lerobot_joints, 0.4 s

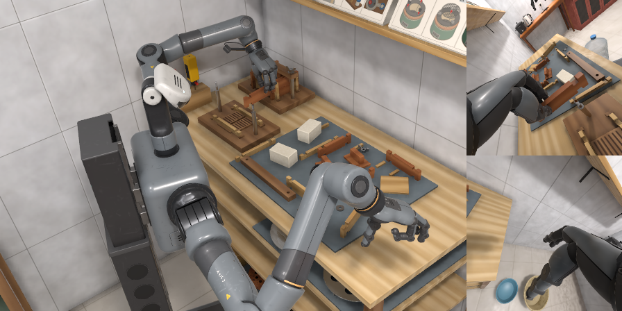R joints 8 74 32 123 72 -103 34, 462 -444 286, 1 -1 -100, 98 -20 1, 96, tips 17 -13 122, 29 106 123, 6 107 125, -13 40 67. L joints 61 111 -55 95 145 -79 -69, 472 440 209, 3 -2 -100, -33 94 -3, 6, tips 17 -35 123, 25 -58 124, 6 -57 125, -13 -42 57. Torso joints 542. Base. Camera -14 -1152 1163, 16 78 -60, 95 -29 -12
{"right_j1.pos": 8.0, "right_j2.pos": 74.2, "right_j3.pos": 32.3, "right_j4.pos": 123.2, "right_j5.pos": 71.7, "right_j6.pos": -102.9, "right_j7.pos": 33.7, "right_grip.pos": 100, "right_thumb_x.pos": 16.8, "right_thumb_y.pos": -12.9, "right_thumb_z.pos": 121.8, "right_index_x.pos": 29.1, "right_index_y.pos": 106.0, "right_index_z.pos": 123.5, "right_middle_x.pos": 5.6, "right_middle_y.pos": 107.0, "right_middle_z.pos": 124.6, "right_ring_x.pos": -13.1, "right_ring_y.pos": 40.1, "right_ring_z.pos": 67.0, "left_j1.pos": 61.2, "left_j2.pos": 110.8, "left_j3.pos": -54.6, "left_j4.pos": 94.8, "left_j5.pos": 145.0, "left_j6.pos": -79.4, "left_j7.pos": -68.7, "left_grip.pos": 7, "left_thumb_x.pos": 17.0, "left_thumb_y.pos": -34.7, "left_thumb_z.pos": 123.3, "left_index_x.pos": 24.5, "left_index_y.pos": -58.4, "left_index_z.pos": 124.3, "left_middle_x.pos": 5.6, "left_middle_y.pos": -56.9, "left_middle_z.pos": 124.8, "left_ring_x.pos": -13.5, "left_ring_y.pos": -42.2, "left_ring_z.pos": 57.0, "t1.pos": 542.3, "forward.pos": 0.0, "left.pos": 0.0, "turn_left.pos": 0.0}

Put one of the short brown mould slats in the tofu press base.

{"right_j1.pos": 8.0, "right_j2.pos": 74.2, "right_j3.pos": 32.3, "right_j4.pos": 123.2, "right_j5.pos": 71.7, "right_j6.pos": -102.9, "right_j7.pos": 33.7, "right_grip.pos": 100, "right_thumb_x.pos": 16.8, "right_thumb_y.pos": -12.7, "right_thumb_z.pos": 121.9, "right_index_x.pos": 29.1, "right_index_y.pos": 105.9, "right_index_z.pos": 123.5, "right_middle_x.pos": 5.6, "right_middle_y.pos": 107.0, "right_middle_z.pos": 124.6, "right_ring_x.pos": -12.9, "right_ring_y.pos": 40.1, "right_ring_z.pos": 66.9, "left_j1.pos": 56.7, "left_j2.pos": 111.6, "left_j3.pos": -57.6, "left_j4.pos": 88.7, "left_j5.pos": 147.9, "left_j6.pos": -82.4, "left_j7.pos": -81.0, "left_grip.pos": 0, "left_thumb_x.pos": 19.0, "left_thumb_y.pos": -52.7, "left_thumb_z.pos": 117.3, "left_index_x.pos": 23.5, "left_index_y.pos": -49.2, "left_index_z.pos": 120.8, "left_middle_x.pos": 5.6, "left_middle_y.pos": -45.9, "left_middle_z.pos": 119.8, "left_ring_x.pos": -13.5, "left_ring_y.pos": -43.2, "left_ring_z.pos": 56.0, "t1.pos": 542.2, "forward.pos": 0.0, "left.pos": 0.0, "turn_left.pos": 0.0}
